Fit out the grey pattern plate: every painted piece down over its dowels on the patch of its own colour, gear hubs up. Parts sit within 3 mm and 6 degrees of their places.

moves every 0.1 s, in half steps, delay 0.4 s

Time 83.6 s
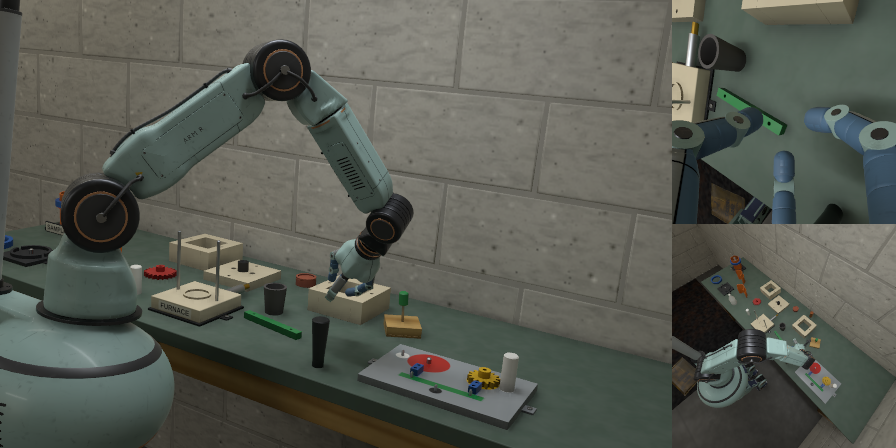C514 R501623614461575553550566443038t500473647i523513647m477513647e472508563

R481524497
R495508498498500501500
hold
hold
R487520512500498500500
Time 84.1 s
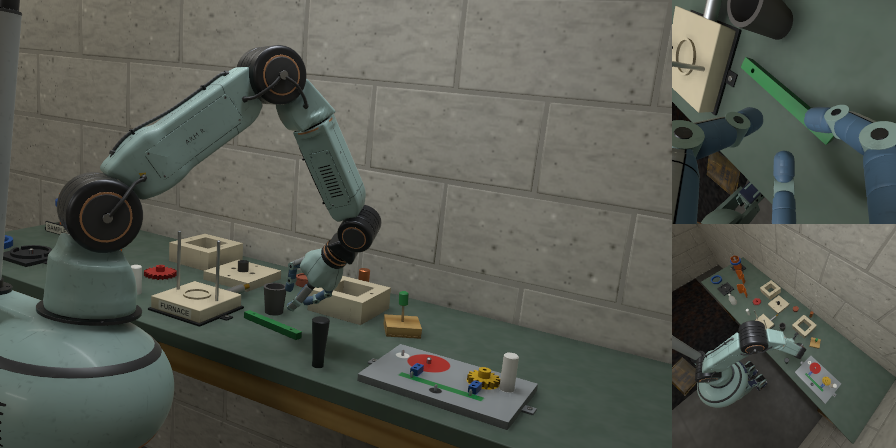C514 R486632617452576544556565449038t500473647i523513647m477513647e471511570

R475540523
R469550530499498503500
R466552529
R473544524500498500500
R479530517
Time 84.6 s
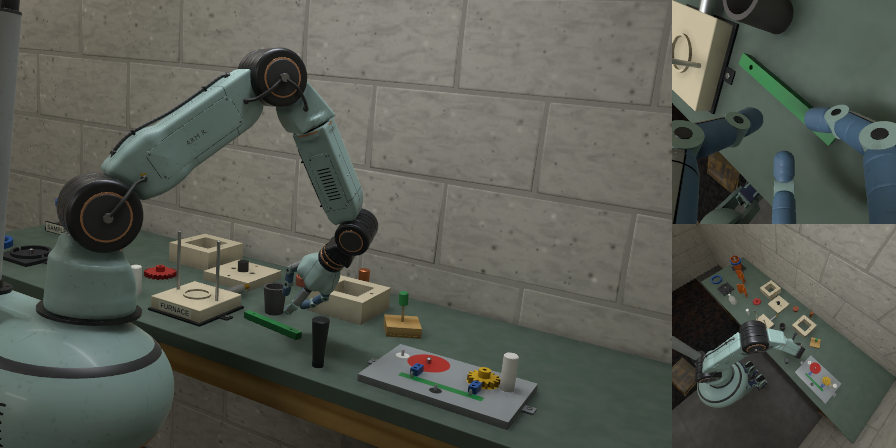C514 R484635618452576543557565449038t500473647i523513647m477513647e472513572

R486520512
R490514508
hold
hold
hold
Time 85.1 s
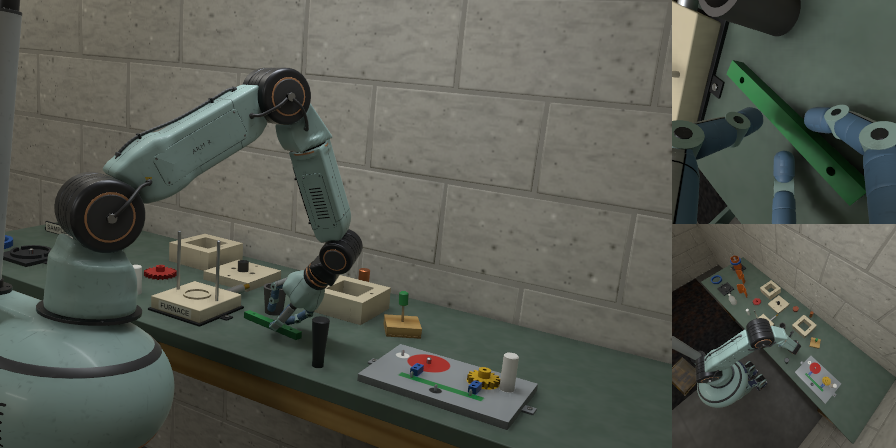C514 R476647625450576542557565449038t500473647i523513647m477513647e472520579

Ri490494500m510494500
hold
Rm508495499
hold
Ri495498498m504498498
